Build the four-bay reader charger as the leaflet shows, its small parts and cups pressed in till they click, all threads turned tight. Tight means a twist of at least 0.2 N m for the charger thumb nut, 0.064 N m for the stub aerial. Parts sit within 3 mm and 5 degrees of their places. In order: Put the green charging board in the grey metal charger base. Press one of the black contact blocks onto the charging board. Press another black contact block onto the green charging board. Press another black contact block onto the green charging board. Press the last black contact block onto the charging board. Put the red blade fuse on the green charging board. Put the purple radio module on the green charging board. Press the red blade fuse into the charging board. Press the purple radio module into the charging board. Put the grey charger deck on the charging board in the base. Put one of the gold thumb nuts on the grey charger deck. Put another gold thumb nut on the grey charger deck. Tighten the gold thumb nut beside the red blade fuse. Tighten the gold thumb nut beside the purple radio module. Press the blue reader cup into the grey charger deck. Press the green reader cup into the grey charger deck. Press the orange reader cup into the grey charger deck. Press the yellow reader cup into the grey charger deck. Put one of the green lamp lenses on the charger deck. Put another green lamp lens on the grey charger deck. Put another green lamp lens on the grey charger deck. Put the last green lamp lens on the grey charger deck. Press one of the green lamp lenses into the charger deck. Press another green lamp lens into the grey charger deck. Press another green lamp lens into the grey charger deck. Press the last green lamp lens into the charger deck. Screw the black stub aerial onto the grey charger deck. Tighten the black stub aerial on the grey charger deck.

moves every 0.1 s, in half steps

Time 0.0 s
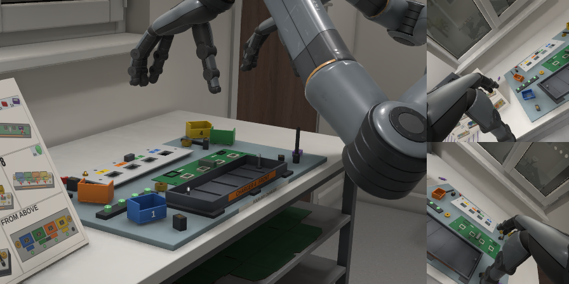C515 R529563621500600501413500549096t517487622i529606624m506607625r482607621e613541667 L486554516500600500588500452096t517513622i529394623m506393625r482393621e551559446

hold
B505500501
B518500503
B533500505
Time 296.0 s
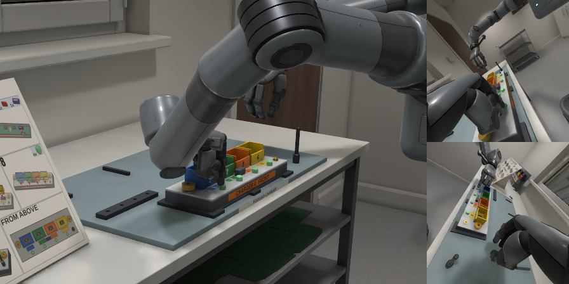C515 R531594651499600500422500437015t517533622i525564624m506565624r487540566e633526679 L501609566519594529462534414000t524456581i524452624m506456575r487460567e518526470

R530500494500444500500t499495501i500501501m500501501r500500501 L501490503
R537500493501434498500 L502480505497500503500
R540500491501428498500e475504503 L501460520488500508500
R540500491500428500500t500497501 L501446537480498514500
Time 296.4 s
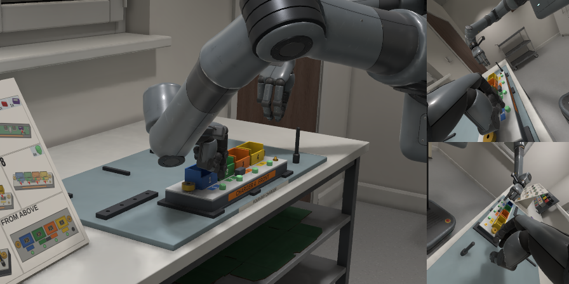C515 R538594649499600500460500408019t516529623i525565625m506565624r487540567e631527680 L501604568516595525462529412000t524456581i523453624m506456575r487460567e519523470

R540502491500428500500 L502448556469498520500e486454542
R539504493501430498500 L501458565464498523500e478452564
R534502494501436498500 L500474551471498519500
R527500495501448498500 L498490527485498511500
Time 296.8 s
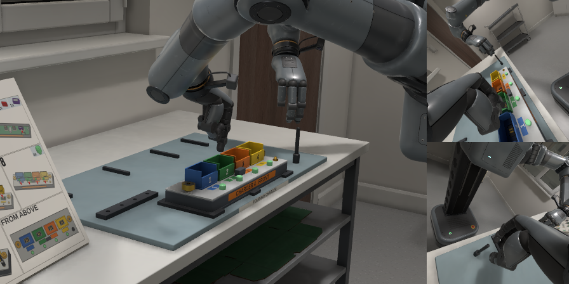C515 R546594648499600500510500401020t517528623i525565625m506565624r487540567e625529680 L501595579501600503461503408000t524456581i523453624m506456575r487460567e515513482

R519500494501466498500 L501498509494500504500
R510502495501482498500
R504506500501492498500
R500510500 L500500500
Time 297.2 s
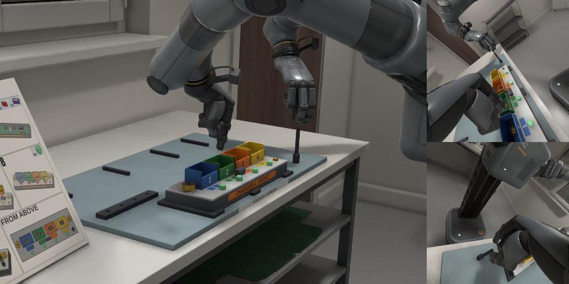C515 R549594647500600500528500404020t517528623i525565625m506565624r487540567e623531681 L501595580499600500461500408000t524456581i523453624m506456575r487460567e515512484

hold
hold
hold
hold
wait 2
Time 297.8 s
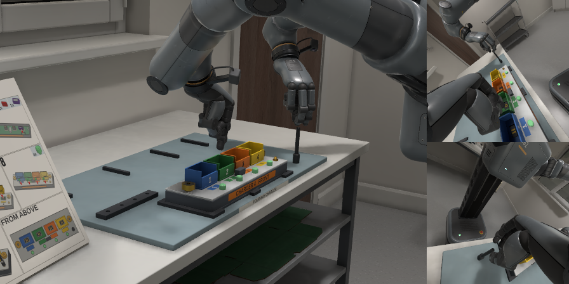C515 R549595647500600500528500404020t517528623i525565625m506565624r487540567e623531681 L501595580499600500461500408000t524456581i523453624m506456575r487460567e515512484

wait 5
R501504498
R503510499
R503522499
R500534500e496504500
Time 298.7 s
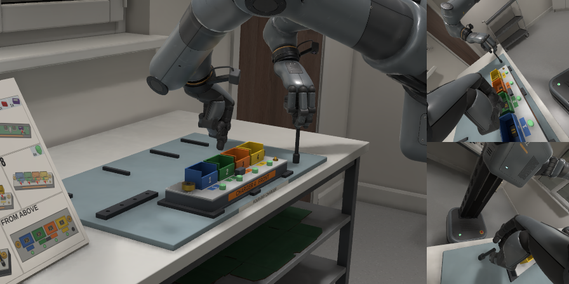C515 R549597646500600500528500404020t517528623i525565625m506565624r487540567e623532681 L501595580499600500461500408000t524456581i523453624m506456575r487460567e515512484

R500540500
R500538500t500503500i500498500m500497500
R500526500t500505500i500495500m500495500
R500514500t500505500m500495500
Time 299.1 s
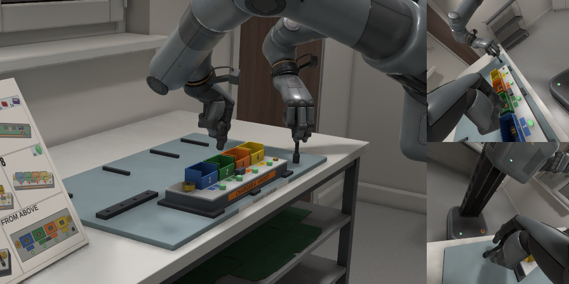C515 R549605647500600500528500404016t517531624i525563625m506563625r487540567e621534681 L501595580499600500461500408000t524456581i523453624m506456575r487460567e515512484

Rt500504500i500495500m500495500
Rt500504500i500495500m500495500
R500500500t500504500i500495500m500495500
Rt500504500i500495500m500495500
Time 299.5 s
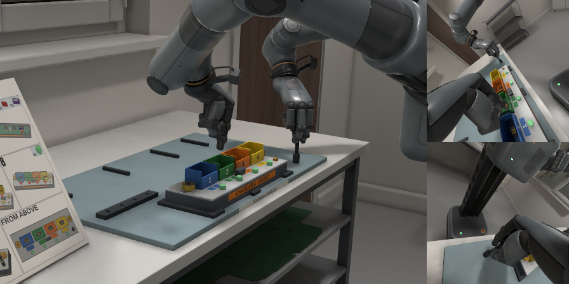C515 R549606646500600500528500404004t517536624i524557625m506556625r487540567e621534681 L501595580499600500461500408000t524456581i523453624m506456575r487460567e515512484

Rt500504500i499495500m500495500
Rt500502499i500499499m500499499
Rt501507497i500497498m500498498r500500498
R500494500t502512495i500495497m500496497r500500497
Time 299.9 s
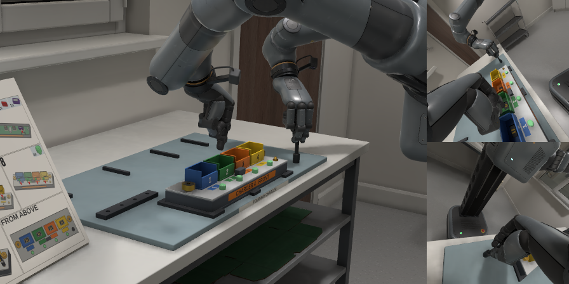C515 R549606646500600500528500404001t517537623i524555624m506555624r487540566e621534681 L501595580499600500461500408000t524456581i523453624m506456575r487460567e515512484

R500484500t501512496m500495497r500500497
R499466497499496502500t501509497m500496498r500500497
R498448495499488502500t501507498i500497499m500497499r500500497
R492438486500472500500r500500497
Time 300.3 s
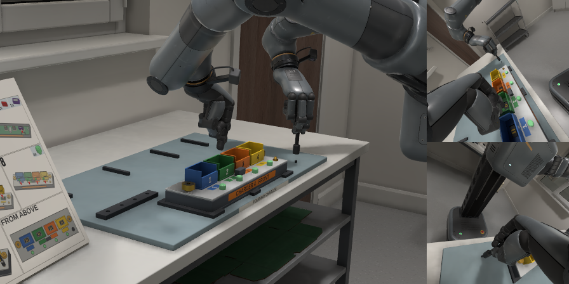C515 R549599646499600500532500405000t517539623i524554624m506554624r487540562e622532681 L501595580499600500461500408000t524456581i523453624m506456575r487460567e515512484

R487442478501456498500r500500497
R480460469502442501500t501508498i500496499m500496498r500500497e431496489
R477480464500434500500t501509497i500495498m500495497e423500484
R477492464501430498500t501508497m500496498r500501498e420504479
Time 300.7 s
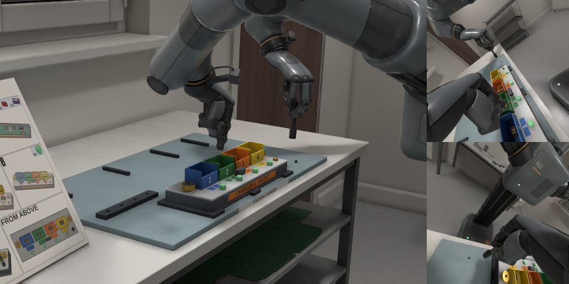C515 R545590640499600500567500426000t517539623i524555624m506554624r487540558e608531678 L501595580499600500461500408000t524456581i523453624m506456575r487460567e515511484

R477498464502428501500t501509497m500495498
R478500462502428501500t501510496i500495498r500501499
R477500459500428500500r500501499e432488466
R476500461500428500500r500501499e433454456
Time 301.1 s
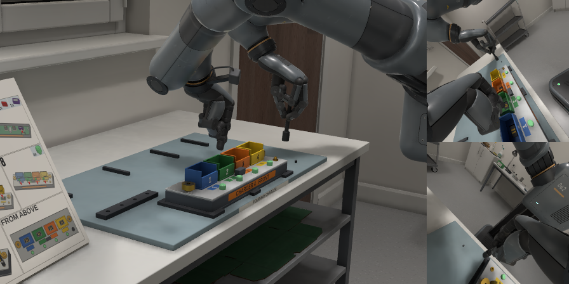C515 R540590631500600500596500472000t517540622i524554624m506554624r487542557e592532672 L501595580499600500461500408000t524456581i523453624m506456575r487460567e515512484

R478500462502428501500e440440450
R479500464502432501500e449444449
R480502467500436500500e459450450
R484508475500450500500e469472463
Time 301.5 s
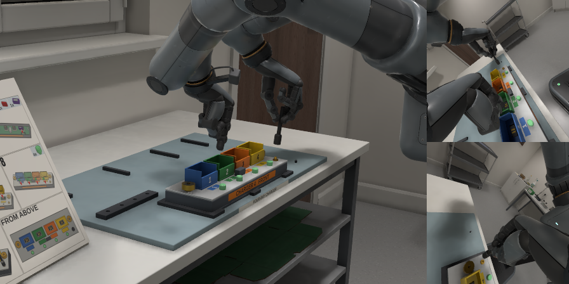C515 R535590624500600500597500524000t517540622i524554624m506554624r486542556e580520661 L501595580499600500461500408000t524456581i523453624m506456575r487460567e515512484

R490516481500466500500e480496480
R495518492499482502500
R499514497499492502500
hold
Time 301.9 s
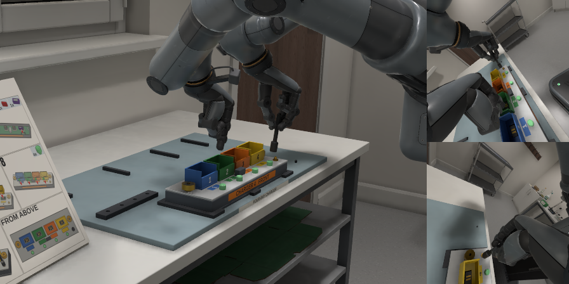C515 R533593621500600500591500541000t517540622i524554624m506554624r486542556e577520658 L501595580499600500461500408000t524456581i523453624m506456575r487460567e515512484

R500502500
hold
hold
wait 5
R500502500499500497500
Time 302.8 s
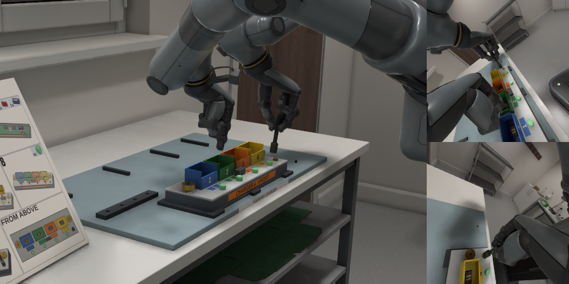C515 R533593621500600500591500541000t517540622i524554624m506554624r486542556e577520658 L501595580499600500461500408000t524456581i523453624m506456575r487460567e515512484

R500504500499500491500
R499508502500500487500
R499508502500500487500e485498484
R500508500499500491500e489492485
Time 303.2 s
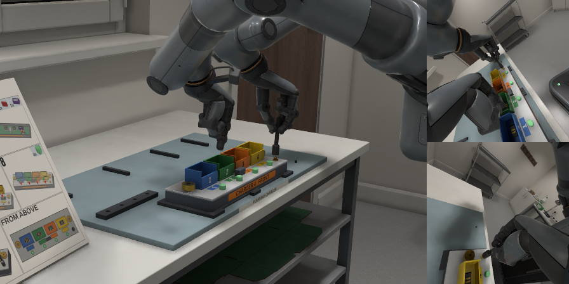C515 R533595621508600500591493540000t517540622i524554624m506554624r486542556e575521656 L501595580499600500461500408000t524456581i523453624m506456575r487460567e515512484

R500510500e492492488
R502512501501500498500e496492492
R500510500e497500497
R500510500e498504499
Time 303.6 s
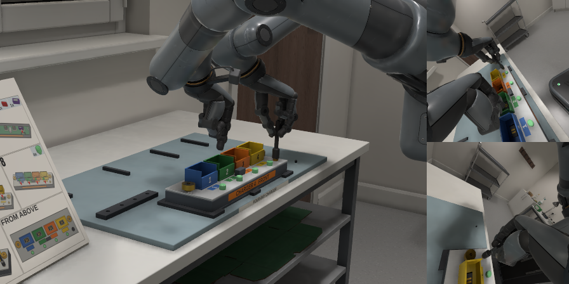C515 R533597621510600500591491541000t517540622i524554624m506554624r486542556e573520654 L501595580499600500461500408000t524456581i523453624m506456575r487460567e515511484

R502512501
R502498501
hold
hold
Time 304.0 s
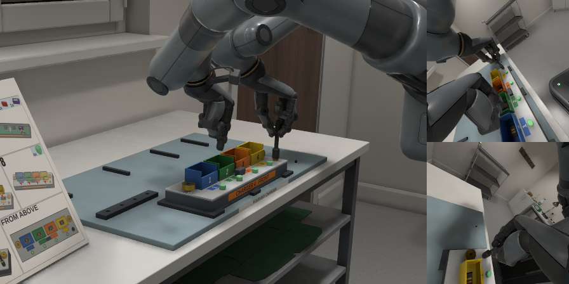C515 R533597621510600500591491541000t517540622i524554624m506554624r486542556e573520654 L501595580500600500461500408000t524456581i523453624m506456575r487460567e515512484

hold
hold
hold
R504496501500526511500
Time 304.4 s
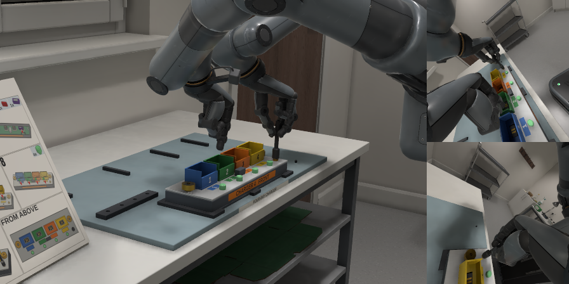C515 R533597621509600500592492538000t517540622i524554624m506554624r486542556e573520654 L501595580500600500461500408000t524456581i523453624m506456575r487460567e515511484

R503494503503554520500t501506499i500498500m500498499r500499503
R505494504503580514500t500500501i500501501m500501500r500499505e530492528
R503494503500600504500t500498501i500502501m500502500r500497507
R503496503500608500500i500502500r500498507e540496534
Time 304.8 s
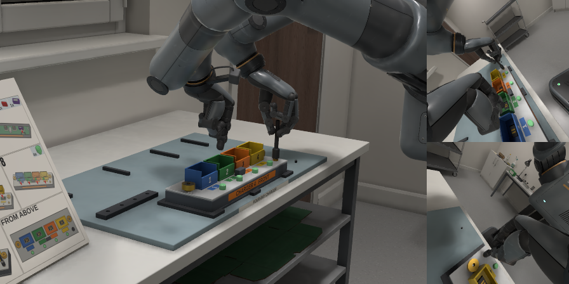C515 R534596622500600500597500475003t517537624i524556625m506557625r487540563e580519661 L501595580500600500461500408000t524456581i523453624m506456575r487460567e515511484

R503498503501610498500i500502500r500500505
R503498503500610500500r500501503e562486538
R506498502498606499500
R504498501498588499500e567486532
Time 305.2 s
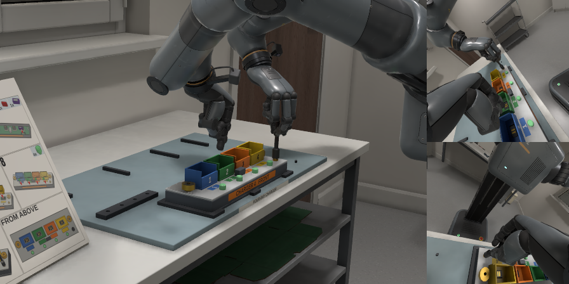C515 R535596622501600500550500413004t517537624i524557625m506558625r487540567e593516669 L501595580500600500461500408000t524456581i523453624m506456575r487460567e515511484

R502498501498568499500
R500498500500538500500m500498499
hold
Rm500497499
hold
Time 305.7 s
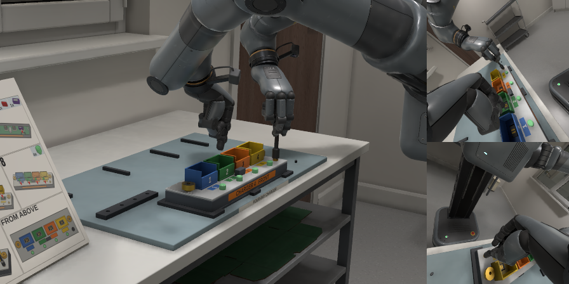C515 R535596622501600500528500404004t517537624i524557625m506558625r487540567e600515671 L501595580500600500461500408000t524456581i523453624m506456575r487460567e515511484

Rm500497499
hold
Rm500496498
hold
Rt500497500i500502500m500499498
Rt500493500i501506500m500504499
R499498502499496502500t500494500m500505499
R499496502499476502500m500505499e480500490
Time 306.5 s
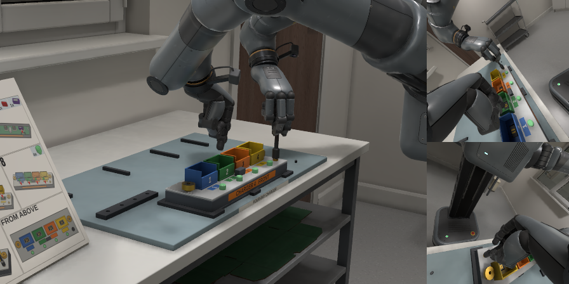C515 R535596622500600500530500404013t517532624i525562625m506561624r487540567e600515672 L501595580499600500461500408000t524456581i523453624m506456575r487460567e515511484

R497496501500450500500m500503501
R496498499500422500500m500501501e439516475
R496502499500400500500e428514464
R496502499500392500500
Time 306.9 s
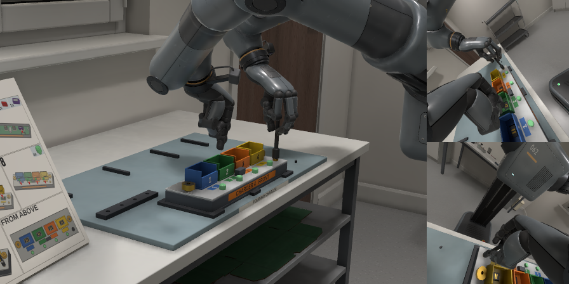C515 R534595623500600499575500434016t517531624i525563625m506563624r487540567e588517666 L501595580499600500461500408000t524456581i523453624m506456575r487460567e515511484

R497500497502390501500e443508459
R497500497502392501500
R499500497502396501500e467496468
R499500497500410500500
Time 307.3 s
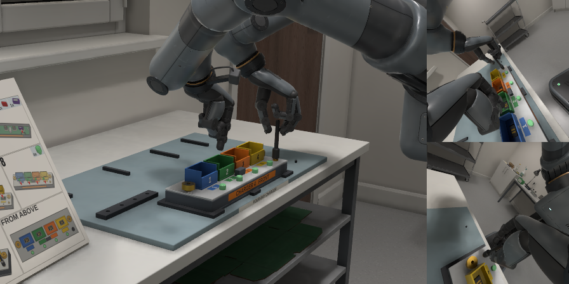C515 R533595622500600499600500510016t517531624i525563625m506563624r487540567e578518659 L501595580499600500461500408000t524456581i523453624m506456575r487460567e515511484

R499500497500434500500t500503500i500497500m500498500
R501502498502464501500t500505500i500495500m500496500
Rt500505500i499495500m500496500
R500502500t500504500i500496500m500496500
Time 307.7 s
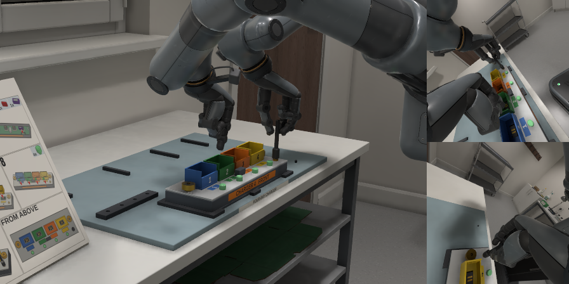C515 R533595622500600500591500540008t517535624i525559625m506560624r487540567e577518657 L501595580499600500461500408000t524456581i523453624m506456575r487460567e515511484

R500502500500506500500t500505498i500497499m500498499
R502502501500534500500t502517494i499491497m500492497r500500497e505498504
R501500503500568500500t503526488i499486494m500488494
R502500505500594500500t503522490i499489495m500490495r500500497e520502520
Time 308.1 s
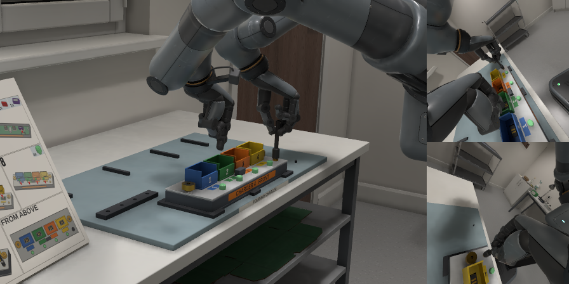C515 R533596622500600500599500516000t517541622i524553623m506556623r487540564e577519658 L501595580500600500461500408000t524456581i523453624m506456575r487460567e515511484

R505498504500610500500t503522490i499490496m500490495r500500497
R505498504500616500500t503519492i499492497m500491496r500500497e550492538
R506498502500618500500t503517492i499493497m500492496r500500497
R506498502500616500500t502514494i500495498m500493497r500500497e576484543
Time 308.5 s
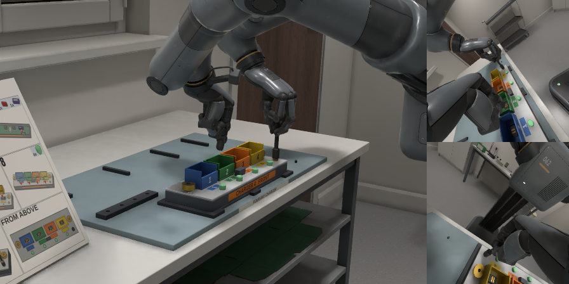C515 R534596622500600500577500436000t517541622i524552623m506556623r487540561e587518666 L501595580500600500461500408000t524456581i523453624m506456575r487460567e515511484

R506498500500618500500t502511496i500496499m500495498
R506498500500618500500t501509497i500497499m500496498r500501497e594472533
R506498500500616500500t501508497
R505498498500612500500t501506498i500498499m500497499e589464512
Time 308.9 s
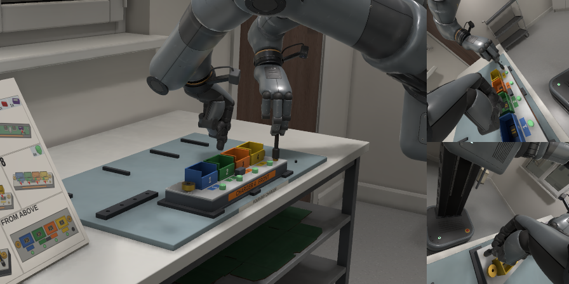C515 R535596622500600501500501400000t516541622i524553624m506557624r487541557e606512673 L501595580500600500461500408000t524456581i523453624m506456575r487460567e515511484

R505500498500606500500t502504499r500501499
R503500499499590502500t502505498m500496498e557450485
R503500499499574502500m500495498
R503500499500558500500t501504499m500496499
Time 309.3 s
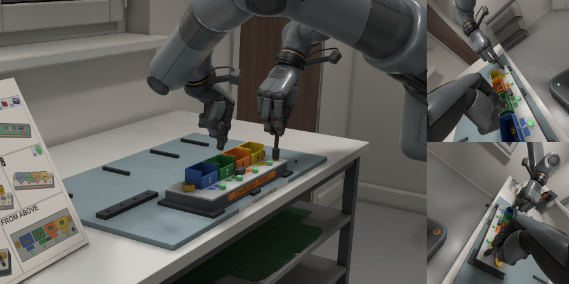C515 R535596622501600500436500423000t517541622i524554624m506558624r486542556e619502670 L501595580500600500461500408000t524456581i523453624m506456575r487460567e515512484

R502498501500534500500t500501500i500499500m500499500
R502496501502506501500t500499500i500501500m500501500
R499498502502472501500t500499500i500501500m500501500e503540527
R499498504500446500500t500498500i500502500m500502500
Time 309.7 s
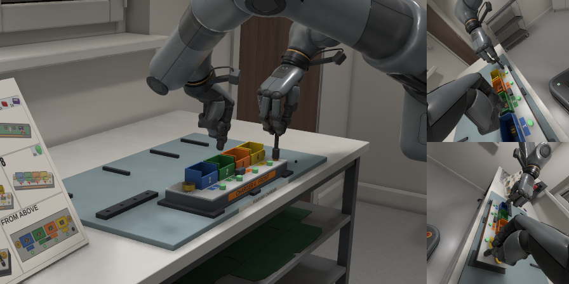C515 R535596621501600501432501427001t517540622i524555624m506559625r486542556e619499669 L501595580499600500461500408000t524456581i523453624m506456575r487460567e515511484

R499498504498424499500t500497500i500503500m500503500e475566533
R497498501497406501500t500496500i500504499m500505499
R496498499497394501500e426544504
R496498500498386499500m500502500
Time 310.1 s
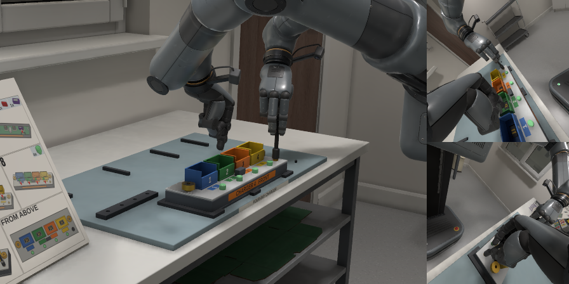C515 R535595623500600501491501400009t517536622i525559623m506564624r486542556e609512673 L501595580499600500461500408000t524456581i523453624m506456575r487460567e515511484

R496498499498382499500t500497501i500503501m500499501r500499504e402530476
R496500499498380499500t500496501r500499505
R496500499500382500500r500499505e413518459
R497500497502382501500t500497501r500499506
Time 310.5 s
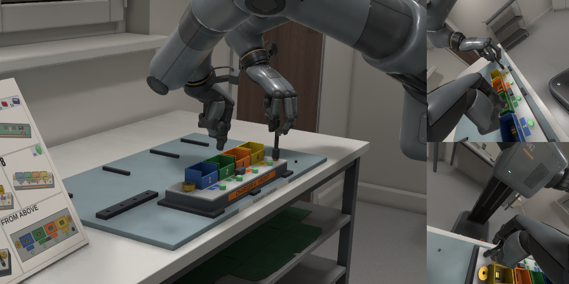C515 R534595623500600499571499430014t517532623i525562624m506563625r487541561e590518667 L501595580499600500461500408000t524456581i523453624m506456575r487460567e515511484

R495498496502382501500t500498500i500501500r500499505e433500451
R497500497500380500500t500499500e444490451
R497500497502388501500
R500500496502404501500r500500501e478494474
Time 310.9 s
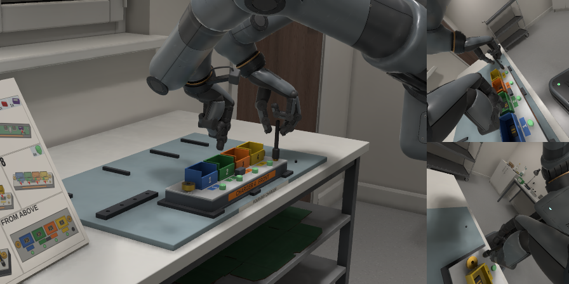C515 R533595622500600499600500509016t517531623i525563624m506563625r487540566e578518659 L501595580500600500461500408000t524456581i523453624m506456575r487460567e515511484

R501500496502430501500t500505500i500496500m500495500
R501502498502464501500
Ri500496500m500495500
R500504500t500503499i500499500m500498499
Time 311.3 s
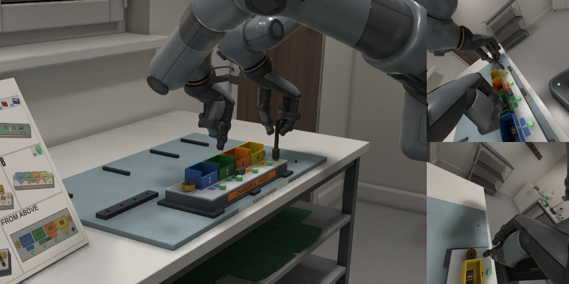C515 R533595621500600500591500541007t517535623i525559624m506558625r487540567e577517657 L501595580499600500461500408000t524456581i523453624m506456575r487460567e515511484

R499502502501516498500t502516494i499492497m500492496r500500498
R501500503500548500500t504528487i499486494m500486492r500500497
R501500503500578500500t504530485i499485494m500484492r500500497e514500514
R503500503500602500500t504530484m500484492r500500497
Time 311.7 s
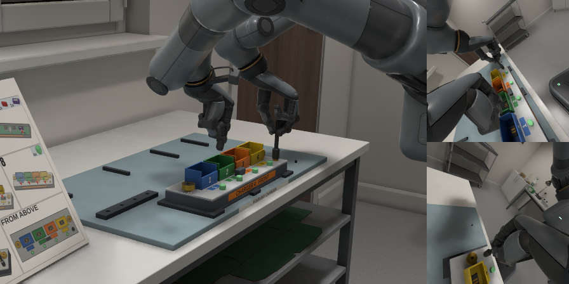C515 R533596622500600500600500509000t517542621i524553622m506555623r487540564e578518658 L501595580500600500461500408000t524456581i523453624m506456575r487460567e515511484

R505498504500614500500t505530483i499488494r500500497e540496534
R507498505500618500500t504526486i499490495m500487493r500500497
R507498503500620500500t503521490i499492497m500490495r500500497e569486545
R508498501498620499500t502516493i500495498m500492496r500500497e580480543
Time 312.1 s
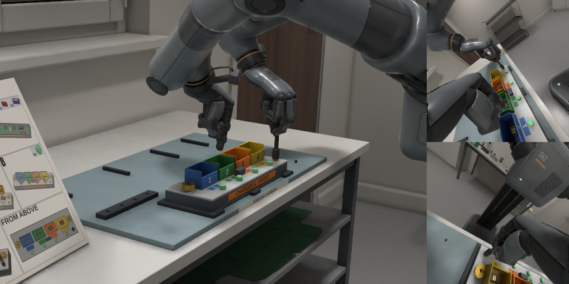C515 R534596622500600500571501430000t517542621i524553622m506554623r487540560e589517666 L501595580500600500461500408000t524456581i523453624m506456575r487460567e515511484

R509498499498618499500t502513494i500496498m500494496e588476538
R507498498501618498500t501511496i500497499m500495497r500501498e596472530
R507498498501616498500t501509496i500498499
R507498498500612500500t501511496i500497499r500501499e588458505
